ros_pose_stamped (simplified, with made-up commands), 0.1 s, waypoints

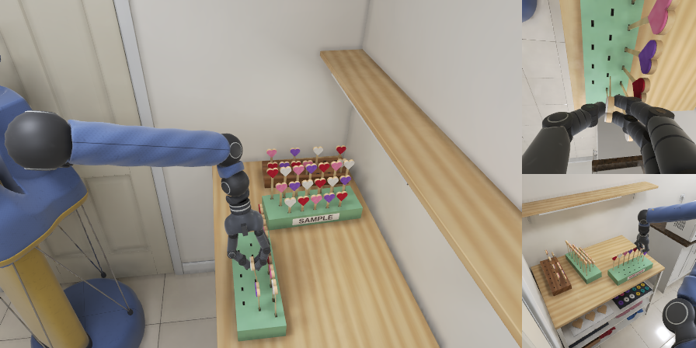R 99 -963 227, -15 -27 -95, 58 -80 13, 7, tips 0 -15 177, 15 15 178, -15 14 178. Base. Camera -531 -1324 1119, 70 37 -61, 47 -88 0
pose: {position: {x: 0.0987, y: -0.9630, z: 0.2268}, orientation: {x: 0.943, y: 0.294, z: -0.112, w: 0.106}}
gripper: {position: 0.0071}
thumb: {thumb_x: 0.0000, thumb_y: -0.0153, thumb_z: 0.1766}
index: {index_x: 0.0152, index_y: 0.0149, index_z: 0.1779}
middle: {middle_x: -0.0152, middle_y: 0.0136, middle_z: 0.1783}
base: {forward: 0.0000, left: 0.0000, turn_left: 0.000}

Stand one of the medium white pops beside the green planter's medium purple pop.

pose: {position: {x: 0.0932, y: -0.9569, z: 0.2188}, orientation: {x: 0.943, y: 0.294, z: -0.112, w: 0.106}}
gripper: {position: 0.0000}
thumb: {thumb_x: 0.0000, thumb_y: -0.0068, thumb_z: 0.1735}
index: {index_x: 0.0152, index_y: 0.0081, index_z: 0.1752}
middle: {middle_x: -0.0152, middle_y: 0.0057, middle_z: 0.1753}
base: {forward: 0.0002, left: 0.0001, turn_left: 0.000}
